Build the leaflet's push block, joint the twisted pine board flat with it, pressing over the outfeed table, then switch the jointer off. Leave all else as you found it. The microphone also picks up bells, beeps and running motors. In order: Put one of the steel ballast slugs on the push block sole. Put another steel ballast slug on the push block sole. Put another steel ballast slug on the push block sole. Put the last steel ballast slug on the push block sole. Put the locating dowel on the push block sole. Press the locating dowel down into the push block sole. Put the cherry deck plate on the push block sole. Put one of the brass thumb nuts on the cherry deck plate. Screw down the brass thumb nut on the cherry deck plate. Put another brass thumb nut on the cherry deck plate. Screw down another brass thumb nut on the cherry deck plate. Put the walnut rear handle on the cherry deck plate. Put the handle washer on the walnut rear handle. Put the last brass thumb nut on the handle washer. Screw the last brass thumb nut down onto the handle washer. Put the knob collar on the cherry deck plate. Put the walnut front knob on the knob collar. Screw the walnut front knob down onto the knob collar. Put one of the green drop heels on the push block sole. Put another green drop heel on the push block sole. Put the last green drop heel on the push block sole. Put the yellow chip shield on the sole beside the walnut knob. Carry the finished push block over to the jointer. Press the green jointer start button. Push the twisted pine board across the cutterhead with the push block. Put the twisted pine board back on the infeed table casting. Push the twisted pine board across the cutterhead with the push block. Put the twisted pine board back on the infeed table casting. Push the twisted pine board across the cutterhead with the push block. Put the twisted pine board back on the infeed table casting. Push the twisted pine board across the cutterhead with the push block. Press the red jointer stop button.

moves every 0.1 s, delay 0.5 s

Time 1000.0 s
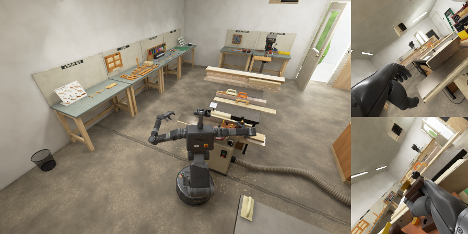C536 R701829666431490572572488568000t515549619i522549625m505547623r487547622l473553608e697784568 L485816684544578544445562444058t515490624i521417625m504417625r487417621l473414609e431828585

R483512508
R477512511
R471512514
R466512516
R465512517
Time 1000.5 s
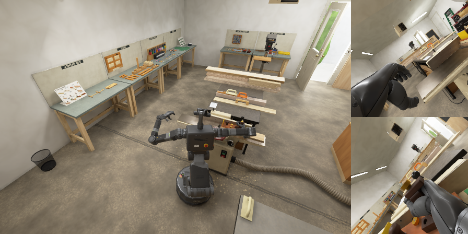C536 R701829666431490572573488568000t515549619i522549625m505547623r487547622l473553608e697784568 L485816684544578544445562444058t515490624i521417625m504417625r487417621l473414609e431828585

R464512517
R465512517
R466512516
R465512516
R464512517
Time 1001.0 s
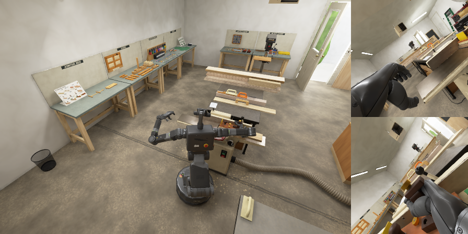C536 R694829670431490572573488568000t515549619i522549625m505547623r487547622l473553608e697785569 L485816684544578544445562444058t515490624i521417625m504417625r487417621l473414609e431828585

R462512518
R462512518
R463512517
R464512517
R464511517
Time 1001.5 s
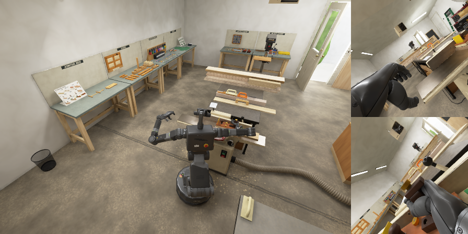C536 R684829675431490572573488568000t515549619i522549625m505547623r487547622l473553608e697786571 L485816683544578545445562444058t515490624i521417625m504417625r487417621l473414609e431828585

R463511517
R463511517
R464512517
R464511517
R464511517
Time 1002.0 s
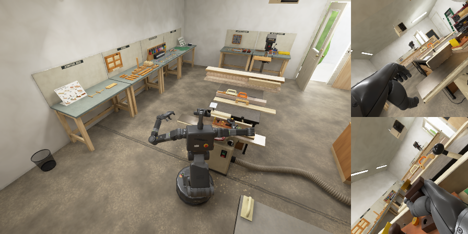C536 R672829681431490572573488568000t515549619i522549625m505547623r487547622l473553608e697789574 L485816683544578545445562444058t515490624i521417625m504417625r487417621l473414609e431828585

R464512517
R463512516
R464512516
R464511516
R464511516
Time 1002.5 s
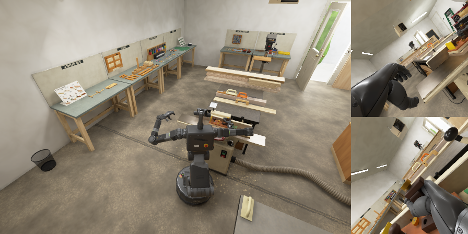C536 R661829687432490572573488567000t515549619i522549625m505547623r487547622l473553608e697794580 L485816683544578545445562444058t515490624i521417625m504417625r487417621l473414609e431828585

R465511516
R465512516
R464512516
R464511516
R465511516
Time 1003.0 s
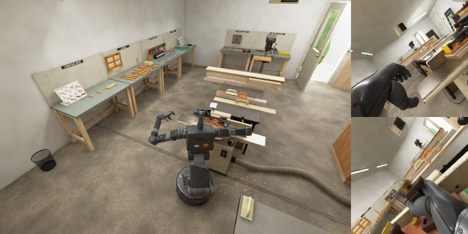C536 R649829693431490572573489568000t515549619i522549625m505547623r487547622l473553608e697799587 L485816683544578545445562444058t515490624i521417625m504417625r487417621l473414609e431828585

R465512516
R465512516
R464512516
R464512516
R465512516
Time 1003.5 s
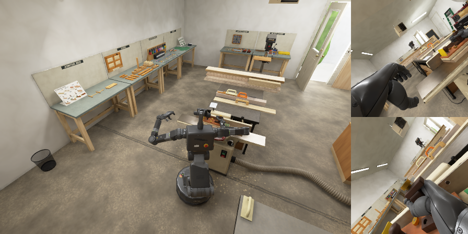C536 R638829699431490572573489568000t515549619i522549625m505547623r487547622l473553608e695804595 L485816683544578545445562444058t515490624i521417625m504417625r487417621l473414609e431828585

R465512516
R466512516
R466512516
R466512516
R465512516
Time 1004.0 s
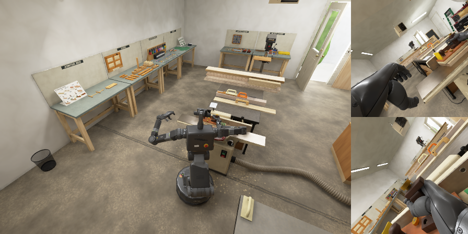C536 R627829705432490572573489568000t515549619i522549625m505547623r487547622l473553608e691810604 L485816683544578545445562444058t515490624i521417625m504417625r487417621l473414609e431828585

R465512516
R465512516
R466512516
R466512516
R465512516
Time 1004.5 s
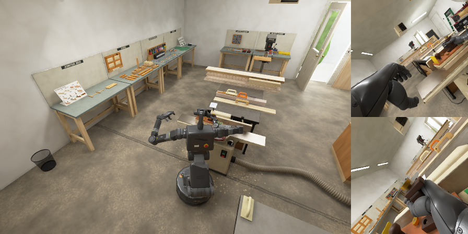C536 R616829710432490572573489567000t515549619i522549625m505547623r487547622l473553608e686815613 L485816683544578545445562444058t515490624i521417625m504417625r487417621l473414609e431828585

R465512516
R465512516
R466512516
R466512516
R465512516
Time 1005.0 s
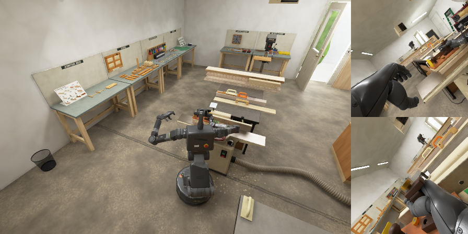C536 R605829716432490572573489567000t515549619i522549625m505547623r487547622l473553608e679819622 L485816683544578545445562444058t515490624i521417625m504417625r487417621l473414609e431828585

R465512516
R465512516
R466512516
R467512515
R467512515
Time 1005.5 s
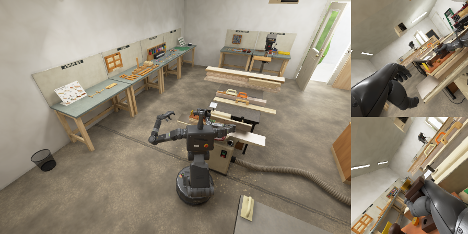C536 R593829722432491572573489567000t515549619i522549625m505547623r487547622l473553608e670823630 L485816683544578545445562444058t515490624i521417625m504417625r487417621l473414609e431828585

R466512516
R467512515
R467512515
R467512515
R467512515
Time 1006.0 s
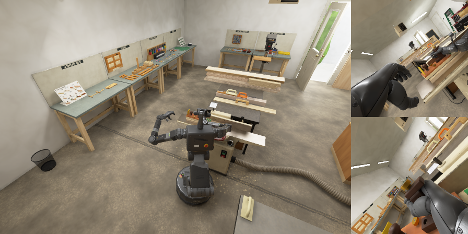C536 R582829728432490572573489567000t515549619i522549625m505547623r487547622l473553608e660827637 L485816683544578545445562444058t515490624i521417625m504417625r487417621l473414609e431828585

R466512516
R466512516
R467512516
R468512515
R468512515
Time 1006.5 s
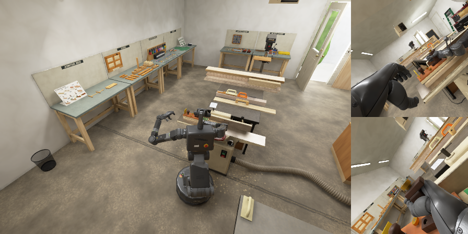C536 R571829734432491572573489567000t515549619i522549625m505547623r487547622l473553608e649829642 L485816683544578545445562444058t515490624i521417625m504417625r487417621l473414609e431828585

R468512515
R469512515
R469512514
R471512514
R472512513
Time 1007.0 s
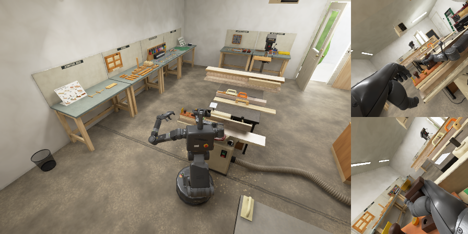C536 R559829740432491572573489568000t515549619i522549625m505547623r487547622l473553608e637830647 L485816683544578545445562444058t515490624i521417625m504417625r487417621l473414609e431828585

R472512513
R471512514
R471513513
R471513512
R474513511
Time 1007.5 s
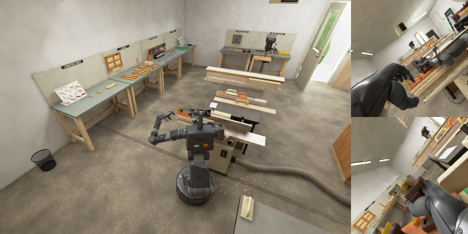C536 R548829745432490572573490568000t515549619i522549625m505547623r487547622l473553608e623830649 L485816683544578545446562444058t515490624i521417625m504417625r487417621l473414609e430828585

R477513509
R481513505
R487513501t509539471
hold
R494513497
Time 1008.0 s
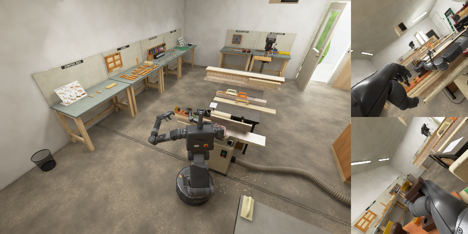C536 R536829752432489572573492568000t514548620i522549625m505547623r487547622l472552608e607828650 L485816683544578545445562444058t515490624i521417625m504417625r487417621l473414609e430828585

hold
hold
hold
hold
hold
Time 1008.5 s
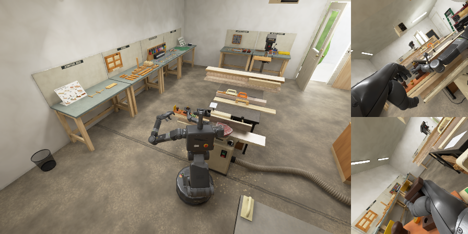C536 R531829755431488572573494568000t514548620i522548625m505546623r487547622l471552608e597825650 L485816683544578545445562444058t515490624i521417625m504417625r487417621l473414609e431828585

hold
hold
hold
hold
hold
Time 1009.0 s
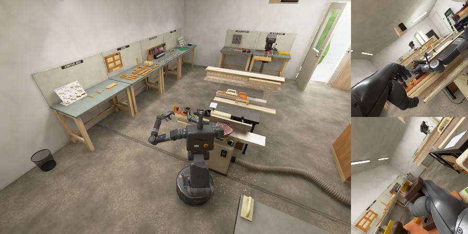C536 R531829755431488572573494569000t514548620i522548625m505546623r487547622l471552608e596825650 L485816683544578545445562444058t515490624i521417625m504417625r487417621l473414609e430828584

hold
hold
hold
hold
hold
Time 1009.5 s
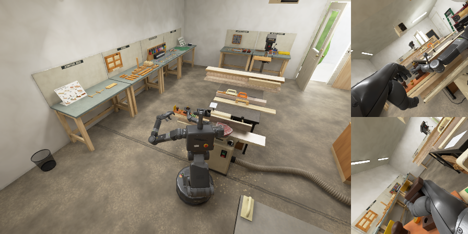C536 R531829755431488572573494568000t514548620i522548625m505546623r487547622l471552608e596825650 L485816683544578545446563444058t515490624i521417625m504417625r487417621l473414609e430828584

hold
hold
hold
hold
hold
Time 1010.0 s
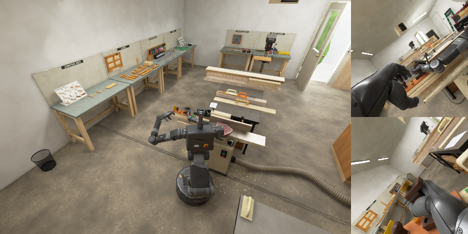C536 R531829756431488572573494568000t514548620i522548625m505546623r487547622l471552608e596825650 L485816683544578545446563444058t515490624i521417625m504417625r487417621l473414609e430828584

hold
hold
hold
hold
hold
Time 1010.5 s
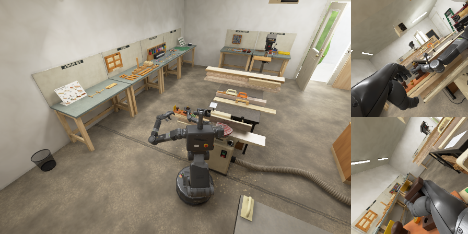C536 R531829756431488572573494568000t514548620i522548625m505546623r487547622l471552608e596825650 L485816683544578545446563444058t515490624i521417625m504417625r487417621l473414609e430828584

R493513493
R489513486
R485513478
R480512470505499506500
R479512464503499508500
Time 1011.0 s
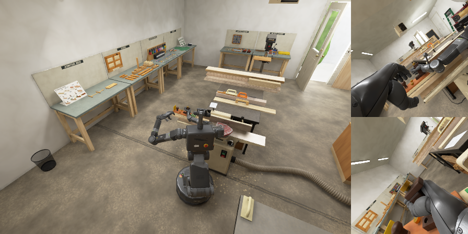C536 R531829756431488572573494568000t514548620i522548625m505546623r487547622l471552608e596825650 L485816683544578545446562444058t515490624i521417625m504417625r487417621l473414609e430828584

R480512462
R482511464
R482511465502501509500
R482511466
R481512466502500508500
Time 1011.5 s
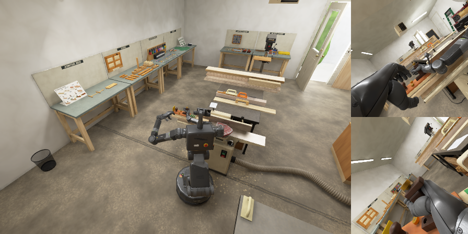C536 R527829750430490570571488569000t515549620i522549625m505547623r487547622l473553608e599827649 L485817685544578544446562444058t515490624i521417625m504417625r487417621l473414609e430828584

R483512469
hold
R495511490
hold
hold
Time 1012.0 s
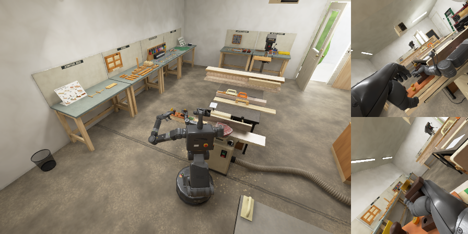C536 R519829737429489569570489570000t515549620i522549625m505547623r487547622l473553608e600833646 L485816684544578544446562444058t515490624i521417625m504417625r487417621l473414609e430827584

hold
hold
hold
hold
hold
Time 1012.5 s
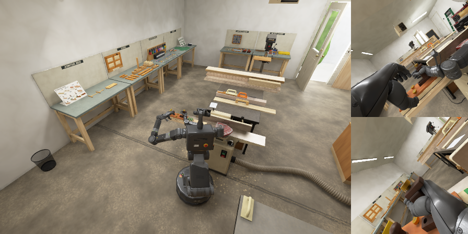C536 R516829732428489568569488571000t515549620i522549625m505547623r487547622l473553608e600835645 L485816684544578544446562444058t515490624i521417625m504417625r487417621l473414609e430827584

hold
hold
hold
hold
hold
